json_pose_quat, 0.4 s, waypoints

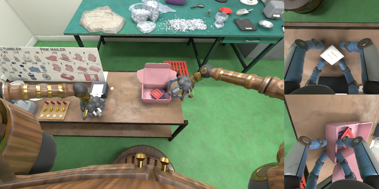R 637 -146 64, -7 56 -83, 63 67 40, 48, tips 0 -34 179, 34 0 178, 0 34 179, -33 0 179. L 418 396 18, 0 0 -100, -79 61 0, 74, tips 0 48 178, 45 0 178, 0 -45 177, -47 0 178. Base. Camera 102 11 857, 52 7 -85, 14 -99 0
{"right": {"position": [0.637, -0.146, 0.064], "rotation": [0.128, -0.311, -0.904, -0.265], "gripper": 0.048, "thumb": [0.000, -0.034, 0.179], "index": [0.034, 0.000, 0.178], "middle": [0.000, 0.034, 0.179], "ring": [-0.033, 0.000, 0.179]}, "left": {"position": [0.418, 0.396, 0.018], "rotation": [0.000, -0.443, 0.897, -0.003], "gripper": 0.074, "thumb": [0.000, 0.048, 0.178], "index": [0.045, 0.000, 0.178], "middle": [0.000, -0.045, 0.177], "ring": [-0.047, 0.000, 0.178]}, "base": [0.000, 0.000, 0.000]}

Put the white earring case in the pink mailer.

{"right": {"position": [0.636, -0.147, 0.058], "rotation": [0.125, -0.312, -0.906, -0.259], "gripper": 0.046, "index": [0.034, -0.005, 0.179], "middle": [-0.004, 0.032, 0.179], "ring": [-0.034, 0.000, 0.179]}, "left": {"position": [0.422, 0.397, 0.018], "rotation": [0.001, -0.443, 0.896, -0.004], "gripper": 0.078, "thumb": [0.000, 0.049, 0.178], "index": [0.049, 0.000, 0.179], "middle": [0.000, -0.049, 0.178], "ring": [-0.049, 0.000, 0.179]}}
